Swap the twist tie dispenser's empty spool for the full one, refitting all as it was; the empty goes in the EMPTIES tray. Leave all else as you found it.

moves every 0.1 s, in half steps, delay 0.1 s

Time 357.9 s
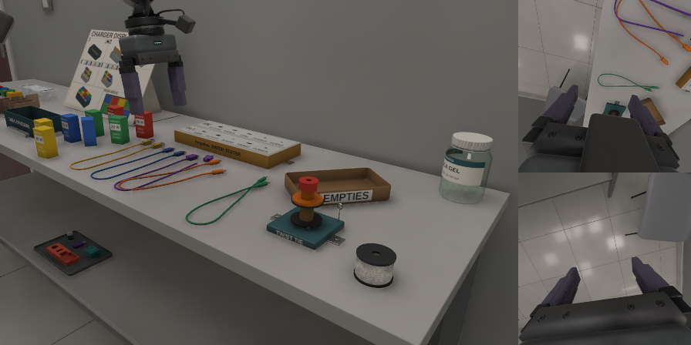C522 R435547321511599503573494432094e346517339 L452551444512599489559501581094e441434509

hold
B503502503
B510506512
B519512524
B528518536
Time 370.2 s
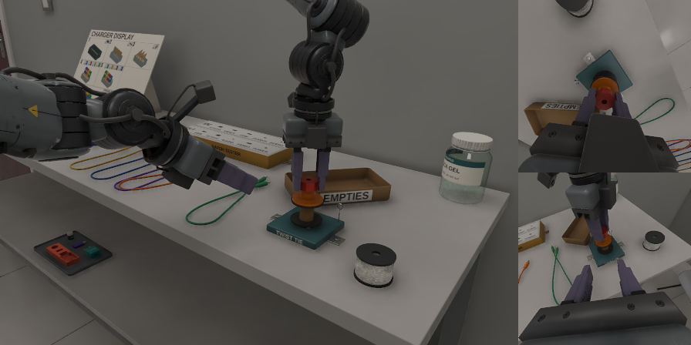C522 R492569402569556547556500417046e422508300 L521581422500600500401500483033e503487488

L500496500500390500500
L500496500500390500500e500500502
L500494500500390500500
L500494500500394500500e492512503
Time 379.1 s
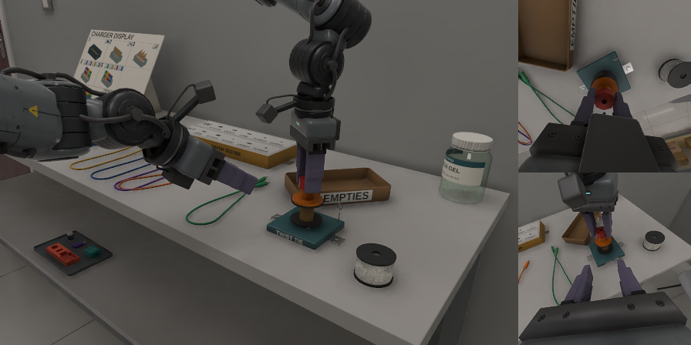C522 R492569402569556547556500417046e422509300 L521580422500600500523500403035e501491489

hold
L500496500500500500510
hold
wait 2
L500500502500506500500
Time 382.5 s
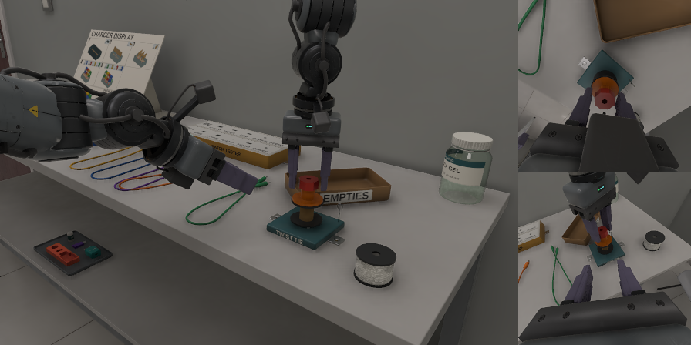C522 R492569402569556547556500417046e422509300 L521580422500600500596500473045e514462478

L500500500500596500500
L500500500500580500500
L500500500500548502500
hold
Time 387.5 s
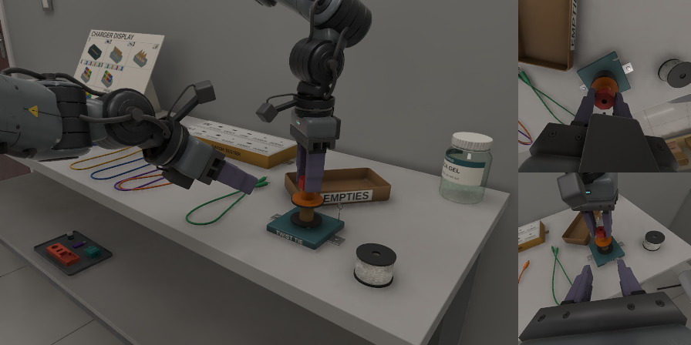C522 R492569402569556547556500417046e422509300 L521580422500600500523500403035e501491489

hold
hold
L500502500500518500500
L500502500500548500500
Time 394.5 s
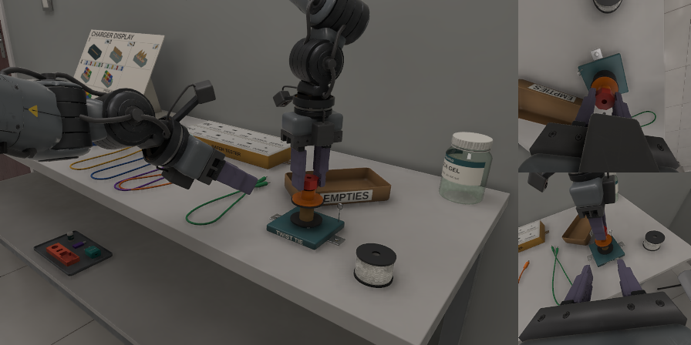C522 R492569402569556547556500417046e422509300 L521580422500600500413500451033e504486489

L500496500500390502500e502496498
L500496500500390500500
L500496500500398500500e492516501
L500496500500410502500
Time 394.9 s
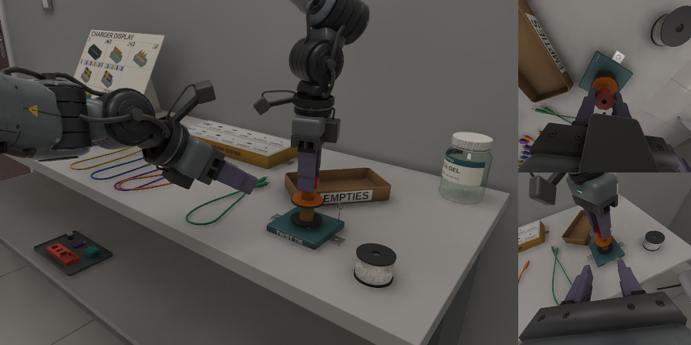C522 R492569402569556547556500417046e421508300 L521580422500600500478500403033e503486488

L500496500500434500500
L500496500500468500500
hold
hold
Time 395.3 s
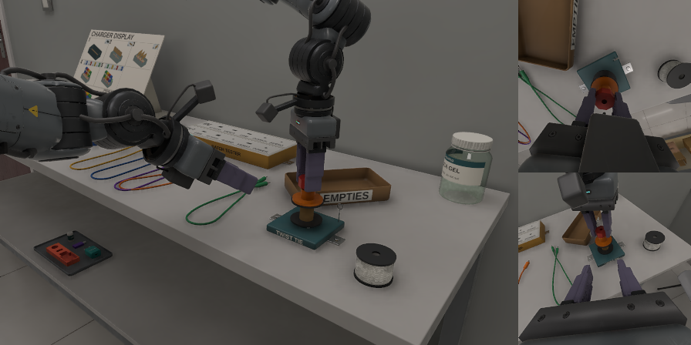C522 R492569402569556547556500417046e422509300 L521580422500600500526500403033e502490489

L500496500500502500512
hold
hold
hold
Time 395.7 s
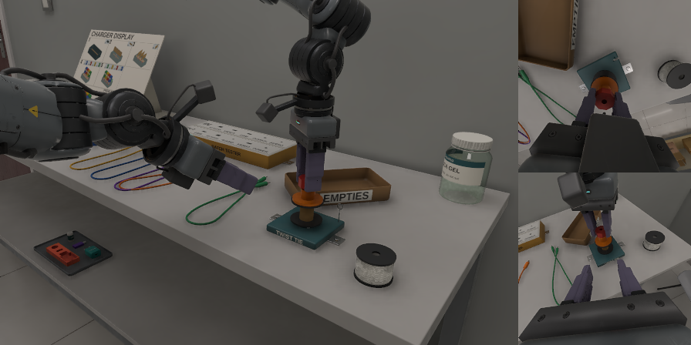C522 R492569402569556547556500417046e422509300 L521580422500600500525500403033e502490489

hold
hold
L500500502500504502500
L500500500500528502500
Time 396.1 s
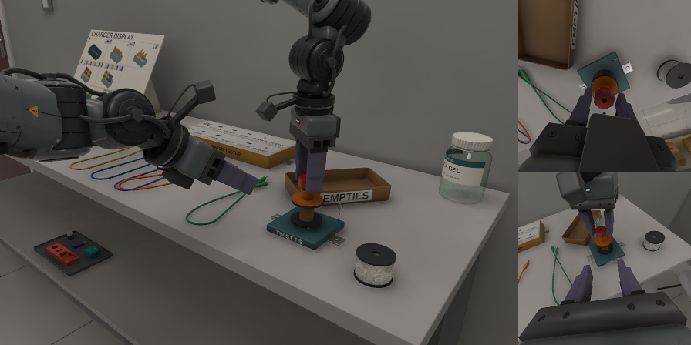C522 R492569402569556547556500417046e422509300 L521579422500600500525500403045e502489489

L500500500500554500500
L500500500500582500500
L500502500500600500500e516472497
L500500500498608500500
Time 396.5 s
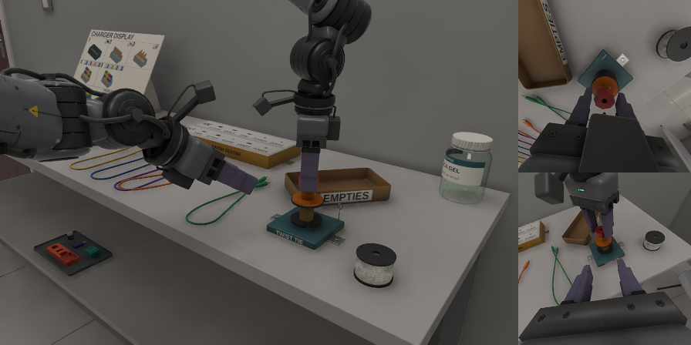C522 R492569402569556547556500417046e422509300 L521579422500600500477500403045e503487488

L500500500500610500500
L500500500500610500500
L500500498500610500500e517468491
L500500502500608500500
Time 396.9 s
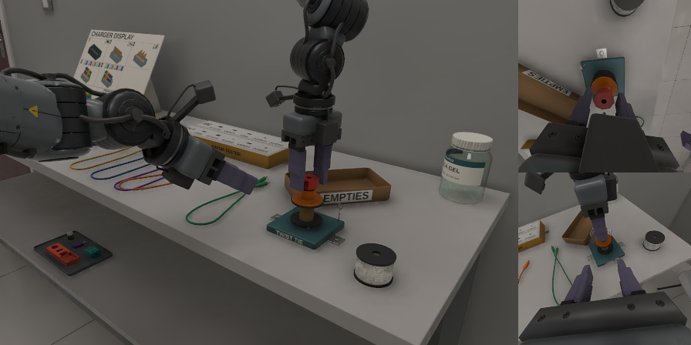C522 R492569402569556547556500417046e422509300 L521579422500600500412500452045e506481487

L500500502500608500500
L500500500500610500500e514466488
L500500498500610500500
L500500498500608500500
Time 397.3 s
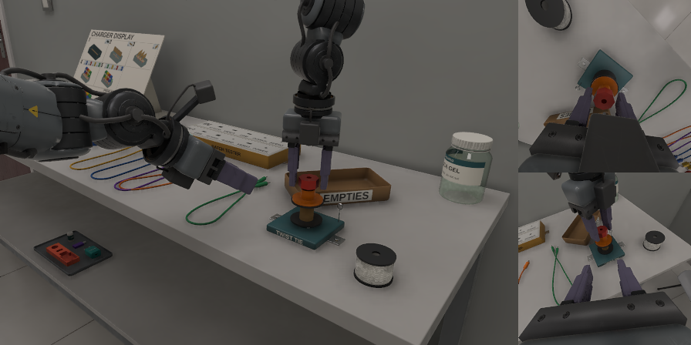C522 R492569402569556547556500417046e422509300 L521580422500600500405500532045e510474485

L500500500500608500500
L500500500500610500500e511462482
L500500500500610500500
L500500500500610500500
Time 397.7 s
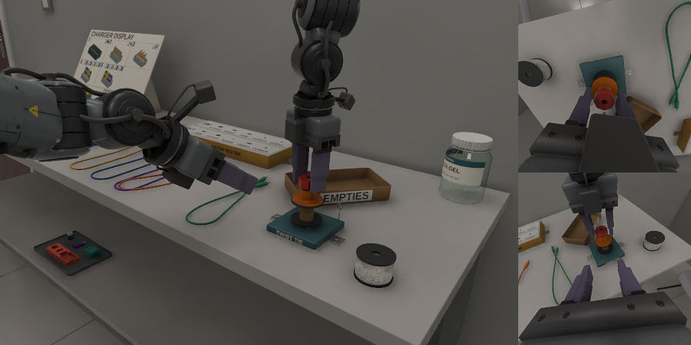C522 R492569402569556547556500417046e422509300 L521580422500600500460500592045e512467481

L498500500500608500500e506478485
L500498502500608500500e502492498
L500500500500610500500e500500500
L500500500500610500500e500500500
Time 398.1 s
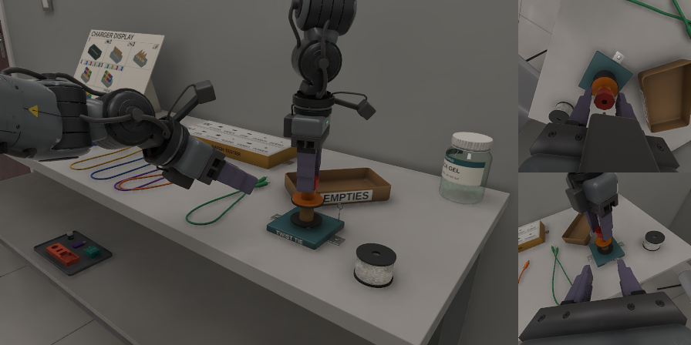C522 R492569402569556547556500417046e422509300 L521580422500600500531500595045e514462478

L500500500500608500500e500502500
L502500500500608500500e499504504
L500500500500610500500e500502500
L500500500500610500500e500498502
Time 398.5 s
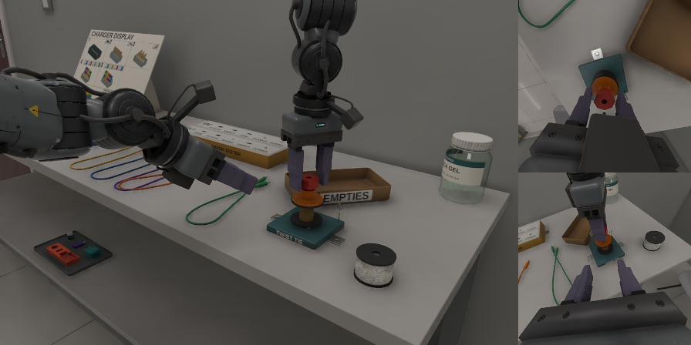C522 R492569402569556547556500417046e422508300 L521580422500600500595500532045e514462478

L500500500500606500500e501496496
L500500500500592502500e500496500
L500500500500570502500e500500500
L500502500500538500500
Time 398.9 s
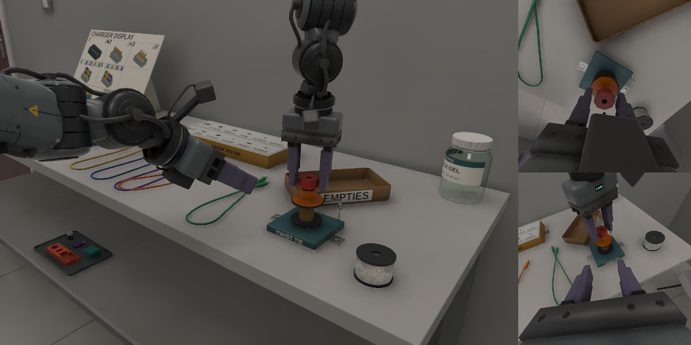C522 R492569402569556547556500417046e422509300 L521580422500600500591500460045e514462478

L500500500
hold
L500500500500500500460
L500500500500500500460
L500500500500500500460
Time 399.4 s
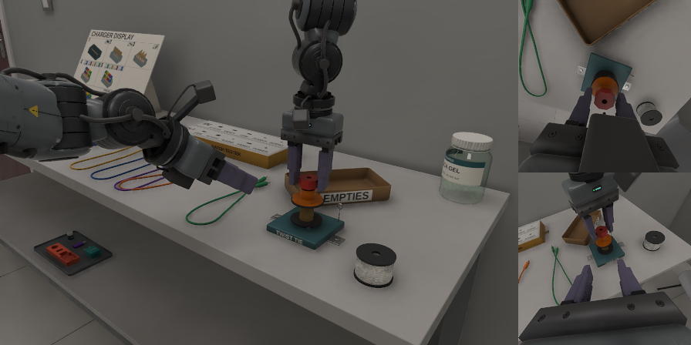C522 R492569402569556547556500417046e422509300 L521580422500600500587500450045e514462478

hold
L500500502500500500467
hold
L500500500500496500500
L500500500500478500500
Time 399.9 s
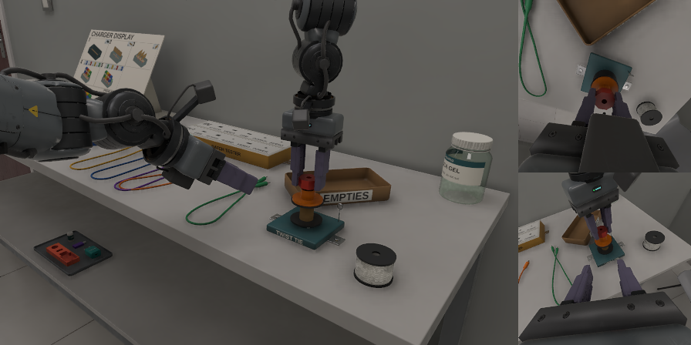C522 R492569402569556547556500417046e422509300 L521580422500600500587500450033e514462478

L500500500500452500500
L500500500500424500500
L500500500500402500500
L500500502500394500500
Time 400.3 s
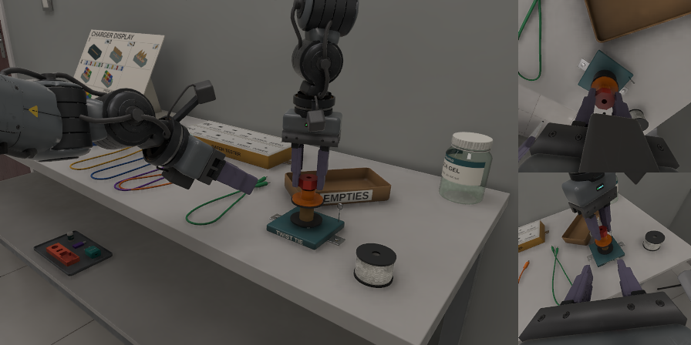C522 R492569402569556547556500417046e422509300 L521580422500600500598500482033e513465480

L500500502500392500500
L500500500500392500500
L498498500500392500500
L498498500500392500500
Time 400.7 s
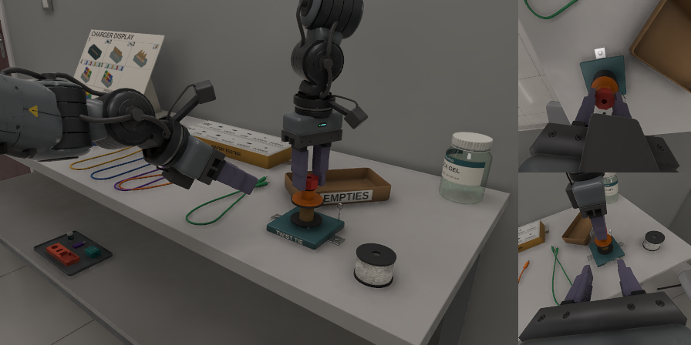C522 R492569402569556547556500417046e422509300 L521580422500600500580500560033e510473484

L498498500500390500500
L498498500500390500500
L498498500500392500500
L498498500500392500500
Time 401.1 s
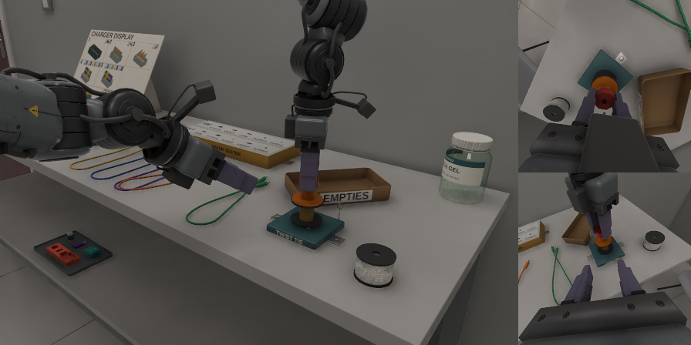C522 R493569402569556547556500417046e422509300 L521580422500600500510500600033e507480487

L498498500500392502500
L500500500500392502500e490516502
L500500498500392500500e498504498
L500500498500392500500e502498498
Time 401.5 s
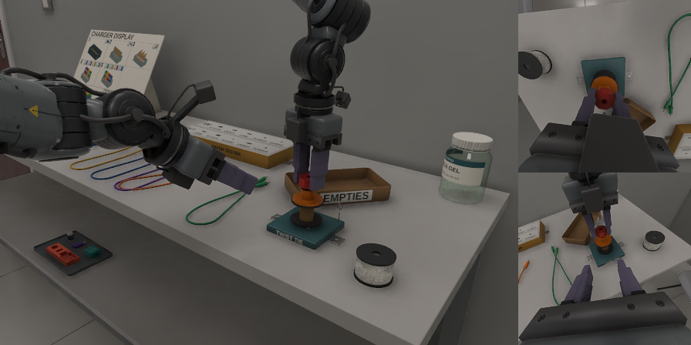C522 R492569402569556547556500417046e422509300 L521579422500600500434500575033e504485489

L500498500500390500500e502498500
L500498500500390500500e502496500
L500500500500392500500e498502500
L500500500500392500500e500500498
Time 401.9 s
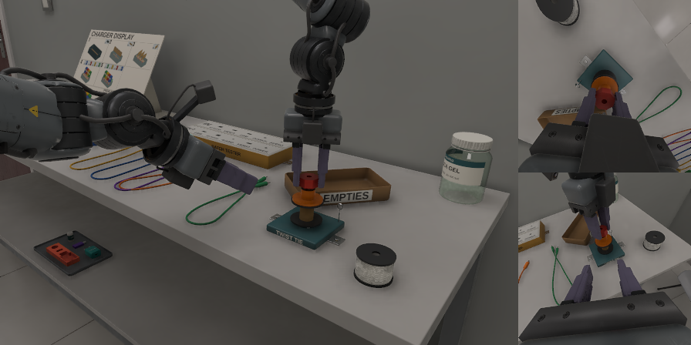C522 R492569402569556547556500417046e422509300 L521579422500600500400500502033e504485489

L500500500500390500500e500502500
L500498498500392500500e502500500
L500498500500392500500e502496500
L500498500500390500500e500500500
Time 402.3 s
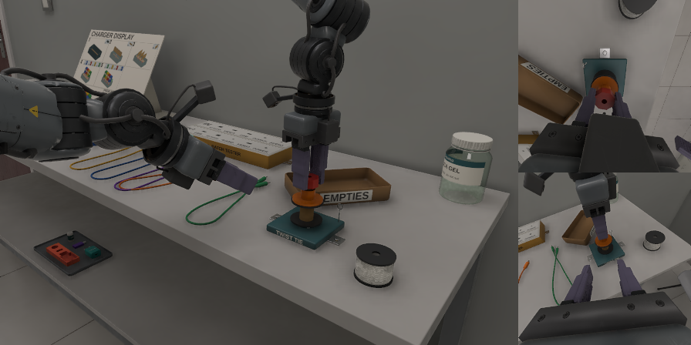C522 R492569402569556547556500417046e422509300 L521579422500600500431500428033e504485488

L500500500500394500500
L500500500500414500500
L500500500500438500500
L500500500500466500500
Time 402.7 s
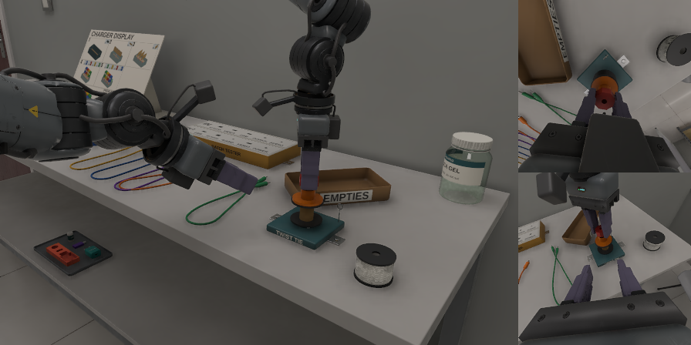C522 R492569402569556547556500417046e422509300 L521579422500600500499500400033e503487489

hold
hold
hold
L500486500
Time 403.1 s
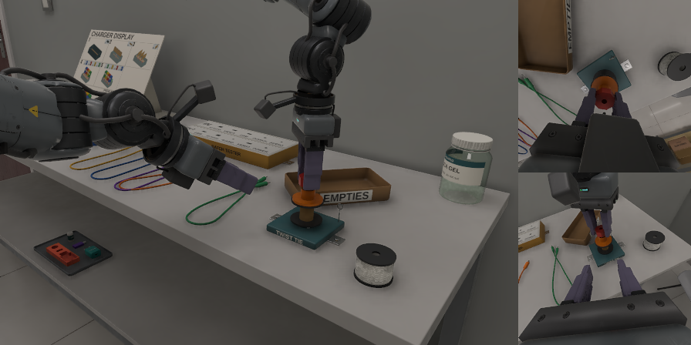C522 R492569402569556547556500417046e422509300 L521579422500600500514500401033e502489489

R502500502 L498470502e509480507
R511502508 L489460510500502500500e513470518
R525504518 L475462522500504500500e515464530
R548510535 L452474540500508500500e510464547
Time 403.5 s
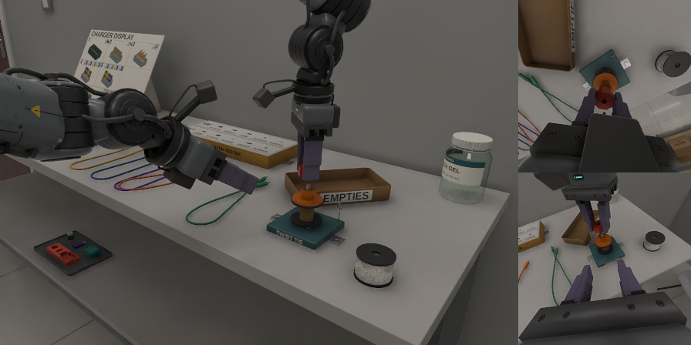C522 R493569402569556547556500417046e422509301 L521575422500600500514500401033e504485491

R568514546 L432486555500510502500e492486562
R575514553 L423492563500512502500e467520570
R571514549 L421494563500512502500e453538572
R552510536 L421494563500512500500e451530571
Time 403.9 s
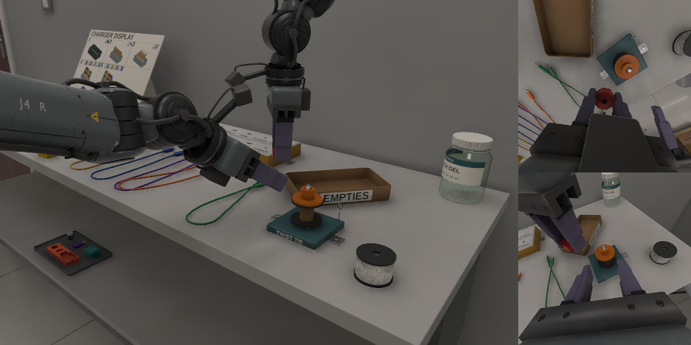C522 R507572412569556547556500417046e430515310 L507569434500600500506500400033e502483504

R534506523 L423492563500512500500
R514504510 L424492559500512500500
L430494556500510500500
R500500498 L446496541500508502500
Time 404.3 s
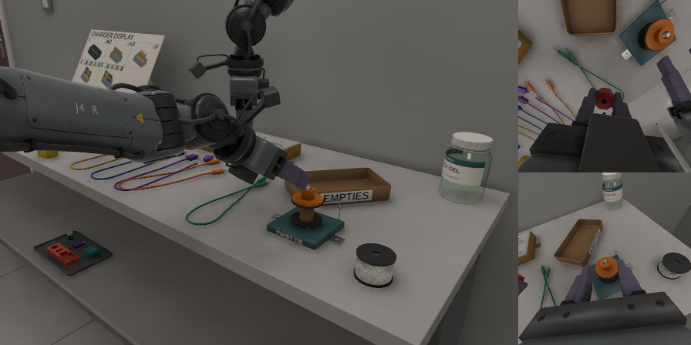C522 R515574418569556547556500417046e436518317 L490568447500600500497500400033e492486519

L466496526
L486498512
L495500505
L500500500
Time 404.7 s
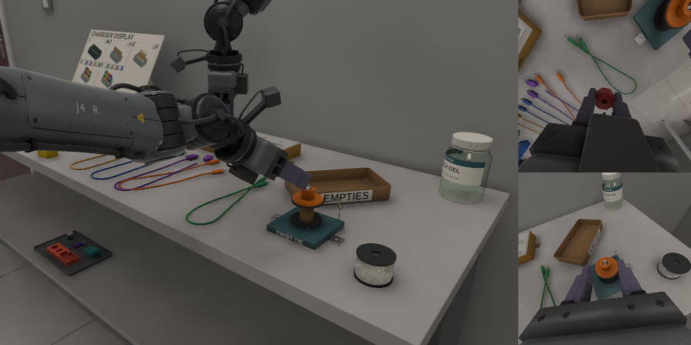C522 R515574418569556547556500417046e436518317 L481567454500600500493500400033e488485525

hold
hold
hold
R509510507
R518520513
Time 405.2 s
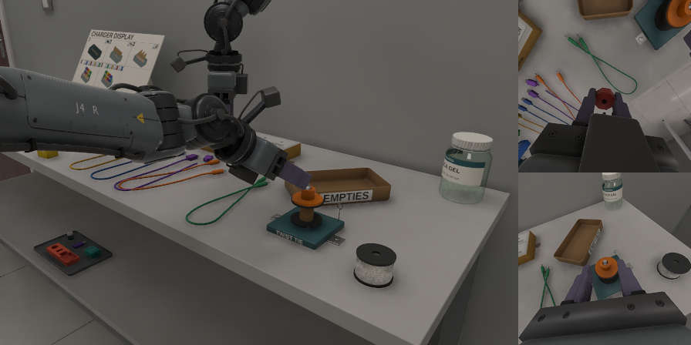C522 R515574418569556547556500417046e436518317 L481567454500600500493500400033e488485525

R527528520
R532532521
R527526520
R520516513
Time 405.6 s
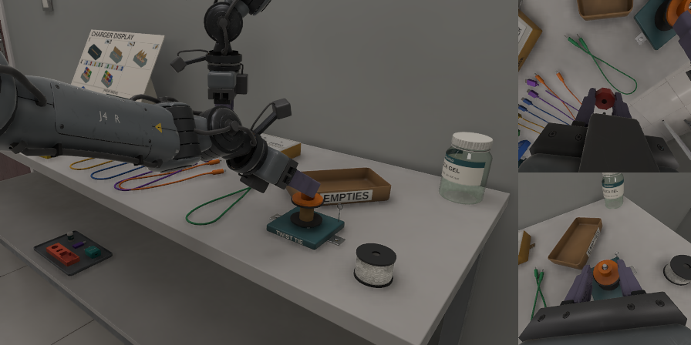C522 R521580421569556547556500417046e440520323 L481567454500600500493500400033e488485525

R509508505
R502502502
hold
R500500500500502500494
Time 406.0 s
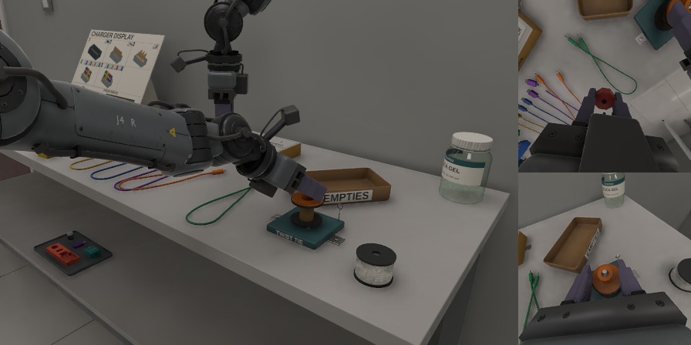C522 R523582423569556547556500417046e441521326 L481567454500600500493500400033e488485525

hold
hold
hold
R500500500500500500494
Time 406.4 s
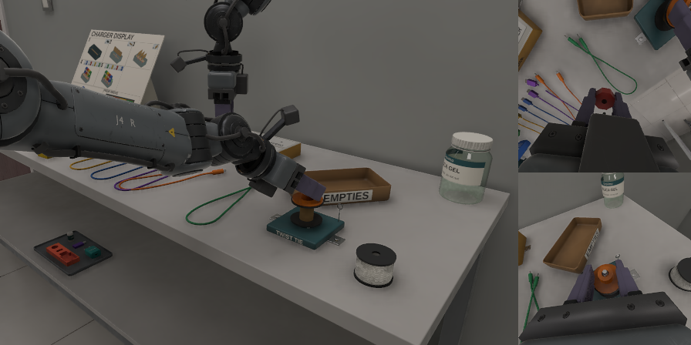C522 R523582423569556546556500417040e441521326 L481567454500600500493500400033e488485525

hold
R500500500500500500494
hold
R500500500500500500494
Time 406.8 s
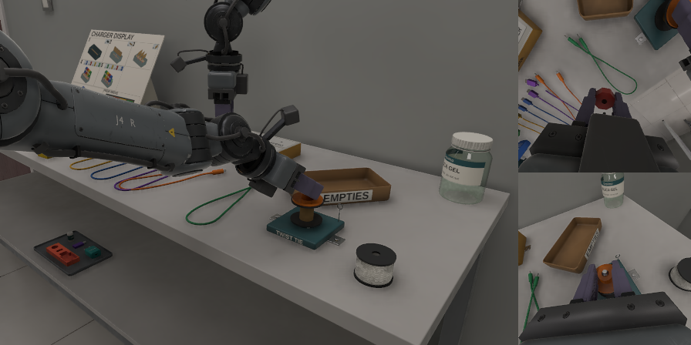C522 R523582423569556546556500417028e441521326 L481567454500600500493500400033e488485525

hold
R500500500500500500494
hold
R500494500
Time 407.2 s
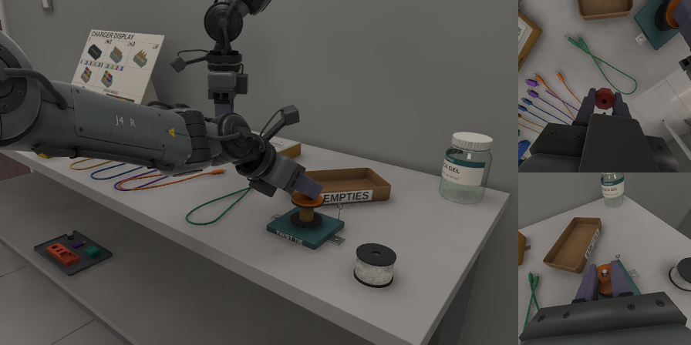C522 R523582423569556546556500417024e441521326 L481567454500600500493500400033e488485525

R500486500
R500474500
R502462500
R502460500
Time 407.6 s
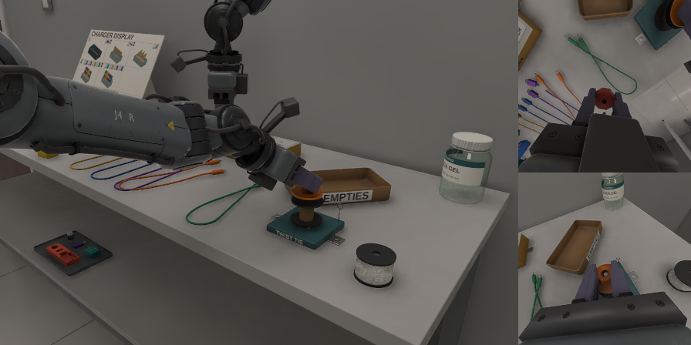C522 R523578423569556546556500417024e441520325 L481567454500600500493500400033e488485525

R500470500
R498482500
hold
hold
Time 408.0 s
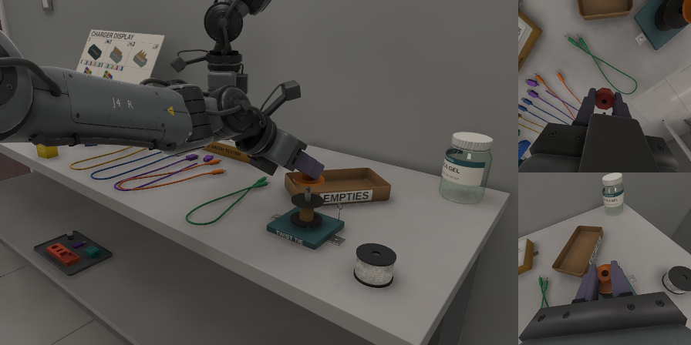C522 R523572423569556546556500417024e442519322 L481567454500600500493500400033e488485525

hold
R508490501
R520482501
R551486500
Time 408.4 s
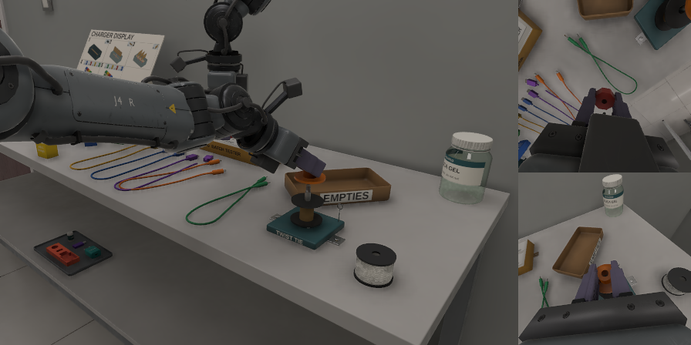C522 R524571423569556546556500417024e442519322 L481567454500600500493500400033e488485525

R579496500500498500500
R601498500
R607500499
R607506499
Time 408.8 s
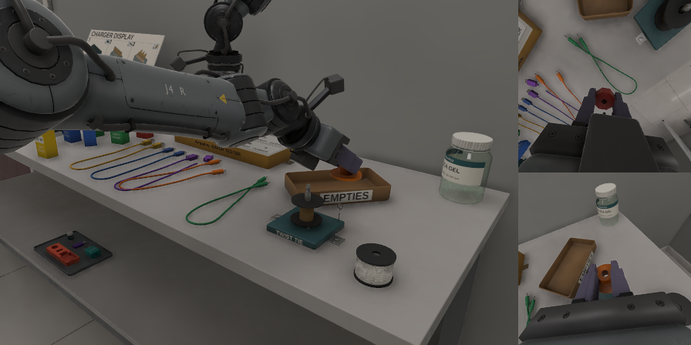C522 R543570423569556547556500417024e451517326 L481567454500600500493500400033e488485525

R605518497
R595538499
R583558499500498500500
R561578500
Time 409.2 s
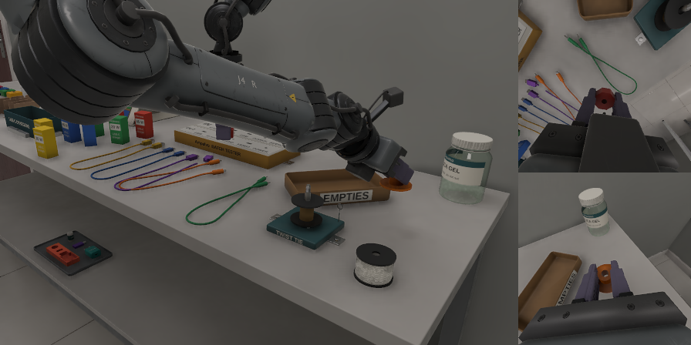C522 R565576423568556547556500417024e464514337 L481567454500600500493500400033e488485525

R536590500
R514576500
R502548500
R500524498
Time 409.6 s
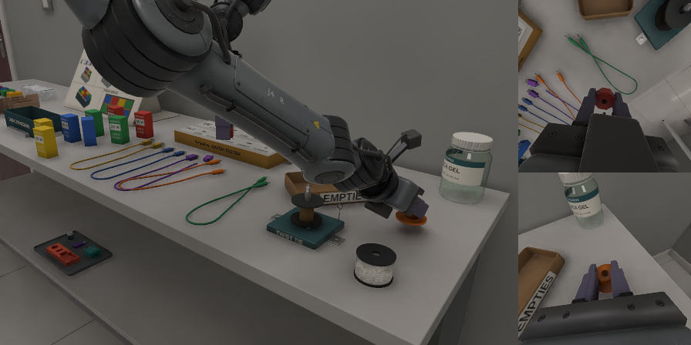C522 R572592423568555548557500418024e472512354 L481567454500600500493500400033e488485525

hold
hold
hold
R500508500
R502516500
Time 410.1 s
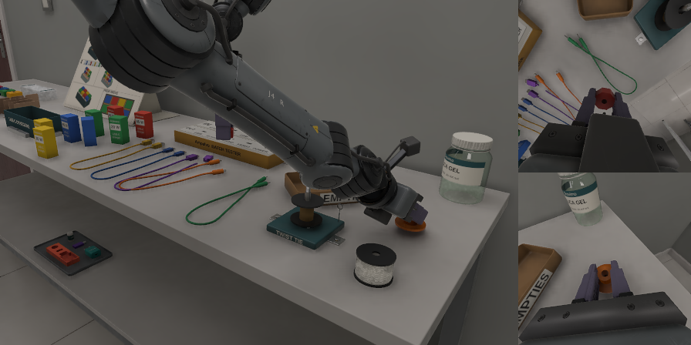C522 R572594423568556547557500418024e472511357 L481567454500600500493500400033e488485525

R502518500
R500516500
hold
R500504500
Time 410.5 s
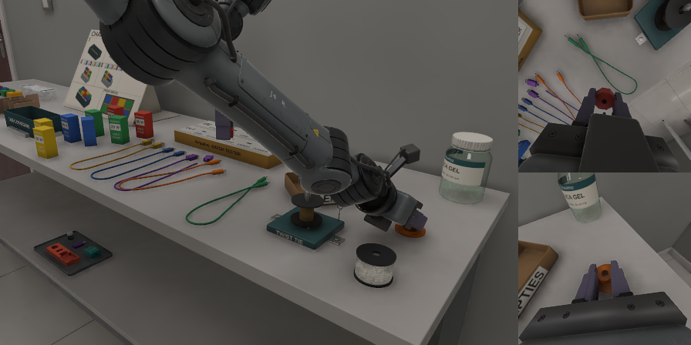C522 R572597423568556547557500418024e473510362 L481567454500600500493500400033e488485525

hold
hold
R498504500500500502516
hold
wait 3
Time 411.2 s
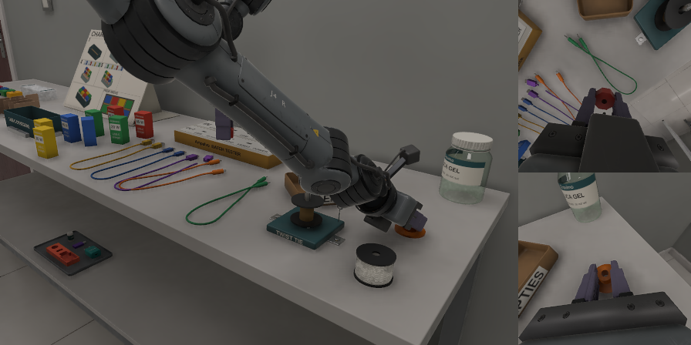C522 R572597423568555548557500418024e473510363 L481567454500600500493500400033e488485525

R502500500500500500500
R500496498
R491486495
R480474487
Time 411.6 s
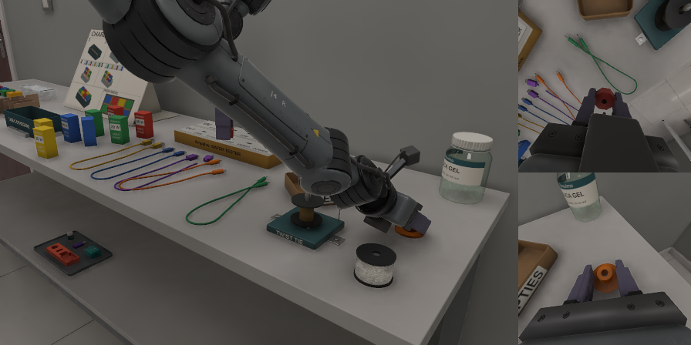C522 R572598423568556548557500418040e473510362 L481567454500600500493500400033e488485525

R467458481
R454444481e456522404
R441438487498500502540
R426434496
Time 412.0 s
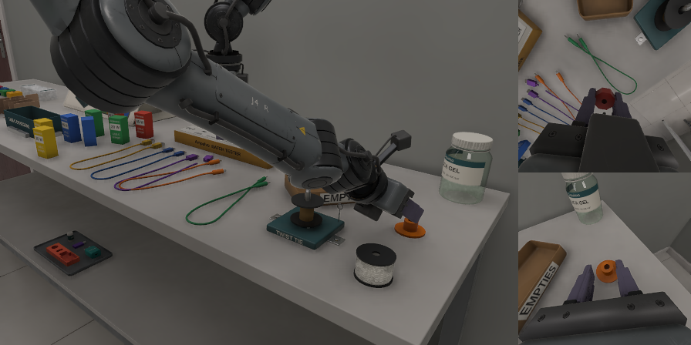C522 R565589419568556547557500418040e466515344 L481567454500600500493500400033e488485525

R413436500498500502500
R403446501499500504500
R399460502499500504500
R395478503497500505500
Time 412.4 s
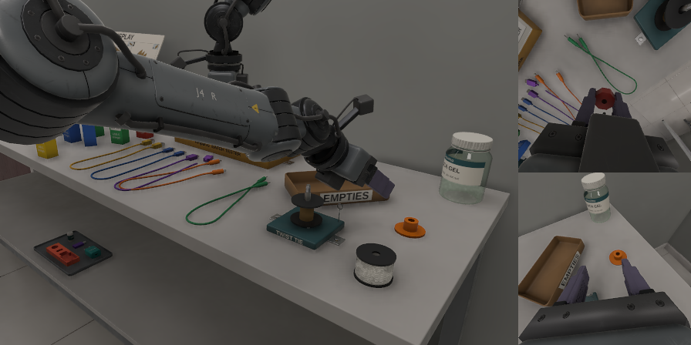C522 R547576418567559546556500417067e455516327 L481567454499600500493500400033e488485525

R395500501497500505500e443510471
R401520500499500504500
R421534502498500502500
R457540507
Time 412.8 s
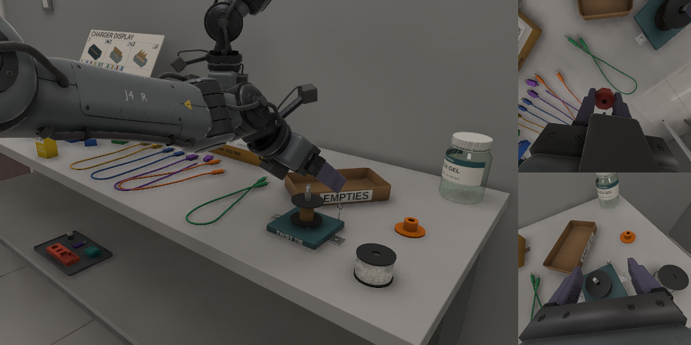C522 R524575418564562544556500417080e443517319 L481567454499600500493500400033e488486525

R490542516500500502500
R518544521
R530540522
R525528516
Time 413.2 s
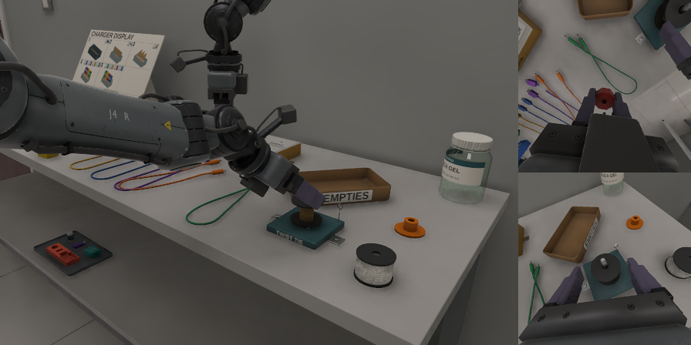C522 R520584421564563544556501417080e441520323 L481567454500600500493500400033e488486525

R514514510
R505506503
hold
hold
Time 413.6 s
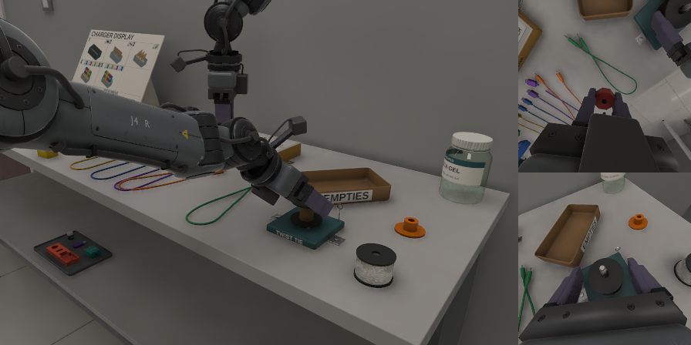C522 R523588424564563544556501417080e444521328 L481567454500600500493500400033e488486525

R500500500500500500494
hold
hold
hold
R500500500500500500494
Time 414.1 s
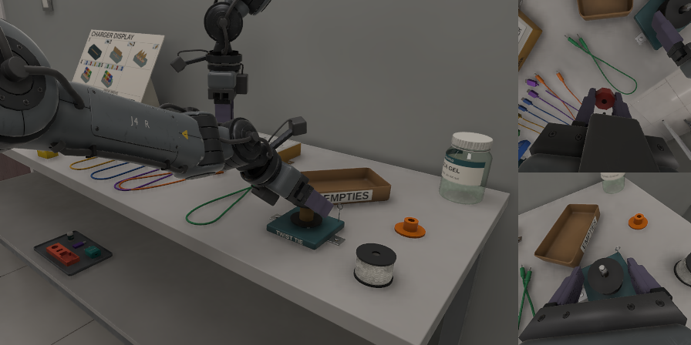C522 R523588423564563544556501417074e444521328 L481567454500600500493500400033e488486525

hold
R500500500500500500494
hold
R500500500500500500494
